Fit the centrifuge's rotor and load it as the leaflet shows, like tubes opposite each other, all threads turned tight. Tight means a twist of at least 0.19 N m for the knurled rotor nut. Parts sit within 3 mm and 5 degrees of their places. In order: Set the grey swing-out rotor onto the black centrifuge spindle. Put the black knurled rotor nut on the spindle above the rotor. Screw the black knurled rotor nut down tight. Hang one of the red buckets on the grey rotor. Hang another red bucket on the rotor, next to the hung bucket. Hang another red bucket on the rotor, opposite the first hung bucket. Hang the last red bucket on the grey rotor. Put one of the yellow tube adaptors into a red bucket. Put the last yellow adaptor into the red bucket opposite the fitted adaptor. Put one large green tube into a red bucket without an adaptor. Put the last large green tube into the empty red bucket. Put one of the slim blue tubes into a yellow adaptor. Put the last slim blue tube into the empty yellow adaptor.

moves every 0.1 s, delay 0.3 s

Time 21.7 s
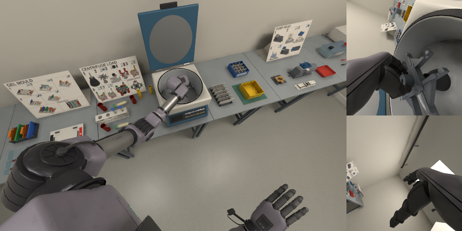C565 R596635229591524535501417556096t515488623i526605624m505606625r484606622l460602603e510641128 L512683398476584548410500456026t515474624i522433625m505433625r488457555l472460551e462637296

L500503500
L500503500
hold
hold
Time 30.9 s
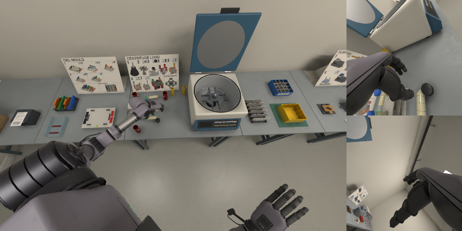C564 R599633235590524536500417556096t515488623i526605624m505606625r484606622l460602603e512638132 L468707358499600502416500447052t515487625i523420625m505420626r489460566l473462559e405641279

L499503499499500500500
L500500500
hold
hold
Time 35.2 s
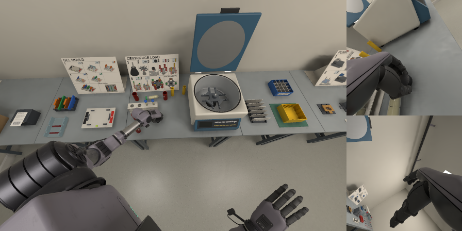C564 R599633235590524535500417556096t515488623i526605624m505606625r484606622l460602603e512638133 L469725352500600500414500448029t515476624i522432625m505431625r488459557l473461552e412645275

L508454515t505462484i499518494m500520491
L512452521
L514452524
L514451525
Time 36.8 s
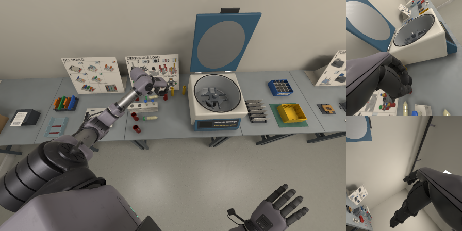C564 R599633235590524535500417556096t515488623i526605624m505606625r484606622l460602603e512638133 L481666376500600500414500449028t515475624i522432625m505431625r488457556l472460551e411633302

B518493488
B530489480
B541485473
B550481467
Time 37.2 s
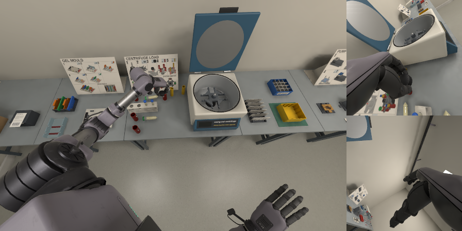C564 R601633234591524534501417556096t515488623i526605624m505606625r484606622l460602603e514638133 L485666376500600500413500450028t515475624i522432625m505431625r488457556l472460551e414633304

B556478463
B558477461
B558478461
B556479463
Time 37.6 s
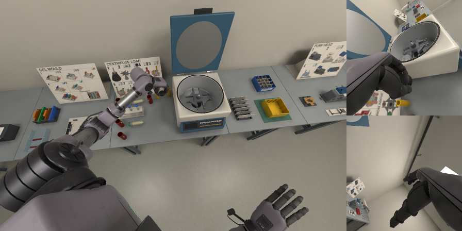C564 R608632225591524533502417556096t515488623i526605624m505606625r484606622l460602603e519637125 L494665368500600500413500451028t515475624i522432625m505431625r488457556l472460551e422632296

B550481466
B540484472
B529489480
B518494489
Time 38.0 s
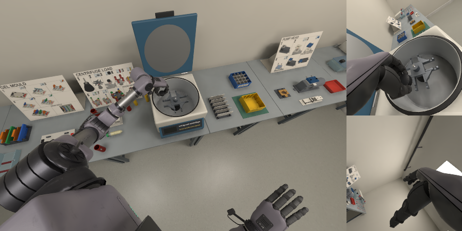C564 R603634234591524533501417555096t515488623i526605624m505606625r484606622l460602603e514640133 L489667378500600500413500451028t515475624i522432625m505431625r488457556l472460551e417634305

hold
hold
hold
hold
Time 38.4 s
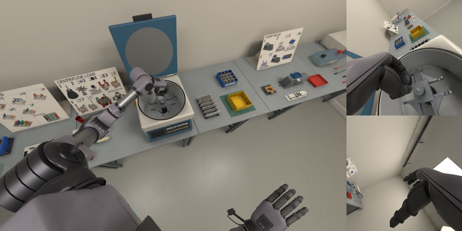C564 R600634231590524536500417556096t515488623i526605624m505606625r484606622l460602603e513640128 L482667371500600500414500449028t515475624i522432625m505431625r488457556l472460551e412634297

hold
hold
L500506499500499500500
L500514499
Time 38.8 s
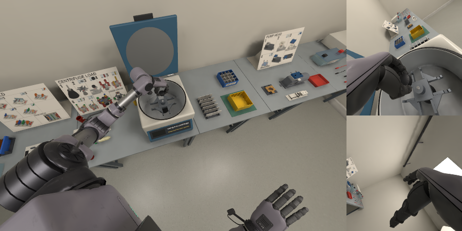C564 R599634230590524536500417556096t515488623i526605624m505606625r484606622l460602603e513640128 L482667371500600500414500449028t515475624i522432625m505431625r488457556l472460551e411634297

L499521498500498500500
L499524498500498500500
L500522498
L500516499
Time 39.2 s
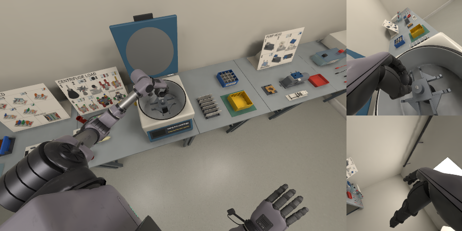C564 R599634230590524536500417556096t515488623i526605624m505606625r484606622l460602603e513640128 L481673370500600500415500447028t515475624i522432625m505431625r488457556l472460551e413636295

L500508500
hold
hold
L500500500
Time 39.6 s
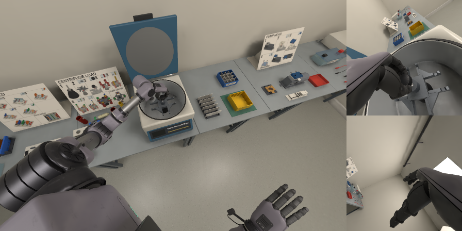C564 R599634230590524536500417556096t515488623i526605624m505606625r484606622l460602603e513640128 L481680370500600500415500447028t515475624i522432625m505431625r488457556l472460551e415639292

Lt506462484
hold
hold
hold
hold
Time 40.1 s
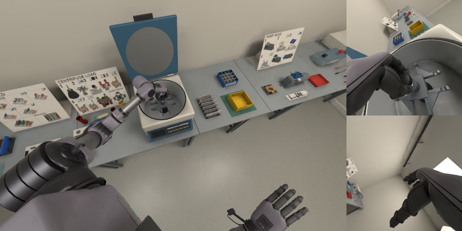C564 R599634230590524536500417556096t515488623i526605624m505606625r484606622l460602603e513640128 L481680370500600500415500447028t516475624i522432625m505431625r488457556l472460551e415639292

L499499501
hold
hold
hold
hold
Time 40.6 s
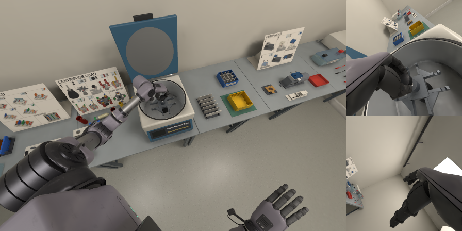C564 R599634230590524536500417556096t515488623i526605624m505606625r484606622l460602603e513640128 L481680370500600500415500447028t516475624i522432625m505432625r488457556l472460551e414638292

L500502499500499502500
L500503499501499504500
L501504498501500506500
L500504499501500506500
L500504500
L500505500
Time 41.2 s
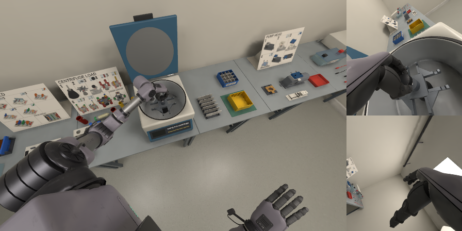C564 R599634230590524536500417556096t515488623i526605624m505606625r484606622l460602603e513640128 L481680370497600500416498446028t516475624i522432625m505432625r488457556l472460551e416639291

L500504500
L500504500
L500503500
L500500500t503462484
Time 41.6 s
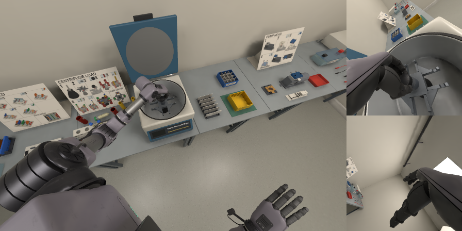C564 R599634230590524536500417556096t515488623i526605624m505606625r484606622l460602603e513640128 L481682370492600501416494446028t516475624i522432625m505432625r488457556l472460551e419641290

hold
hold
hold
hold
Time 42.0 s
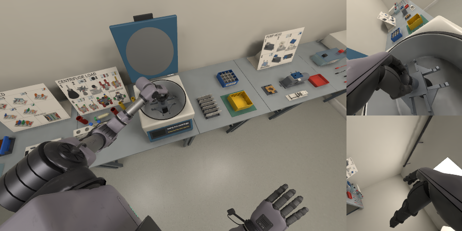C564 R599634230590524536500417556096t515488623i526605624m505606625r484606622l460602603e513640128 L481683370492600501416494446028t516476624i522432625m505432625r488457556l472460551e419641290

hold
L499500499498520501500
L499500499497539501500
L499500501496547501500
L500501500496545500500t503470489i499513496m500515494
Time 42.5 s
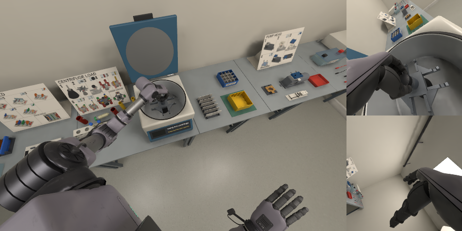C564 R599634230590524536500417556096t515488623i526605624m505606625r484606622l460602603e513640128 L481683369492600501415493448028t515476624i522433625m505431625r488457556l472460551e419640292

L501500499497528499500t501489498i500505499m500505499
Lt500501500i500499500m500500501
L499500499499502500500m500500499
Li500499500m500500499
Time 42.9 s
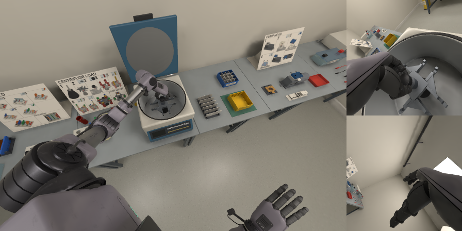C564 R599634230590524536500417556096t515488623i526605624m505606625r484606622l460602603e513640128 L481683370492600502401492510029t515476624i522432625m505431625r488457556l472460551e425634303

L500500501t500500499m500499500
Lt500502500i500497500m500497500
Lt500507500i501493500m500493500r500501503l500501502
Lt500509500i501489500m500490500r500502506l500501504
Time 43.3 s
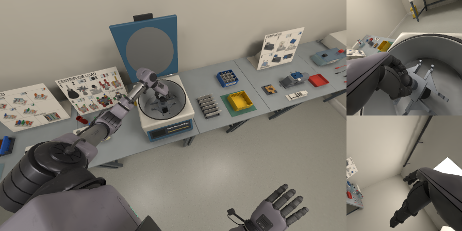C564 R599634230590524536500417556096t515488623i526605624m505606625r484606622l460602603e513640128 L481683369492600501401492514033t515478624i523430625m505429625r488457556l472460551e425634304

Lt500509500i501489500m500490500r500503507l500501504
Lt500507500i501491500m500492500r500502506l500501505
Li500496500m500496500r500501504l500501504
Lm500499500r500500503l500501503
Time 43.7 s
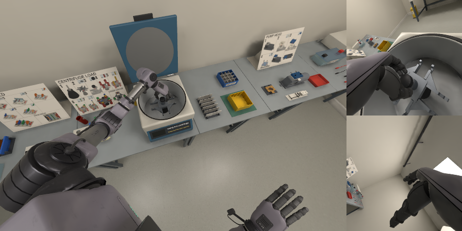C564 R599634230590524536500417556096t515488623i526605624m505606625r484606622l460602603e513640128 L481683370492600501401492514049t515485624i523421625m505421625r488459560l473461554e426634304

hold
L502501501500499500500l500500501
L514505508500496500500
L528508515500493500500
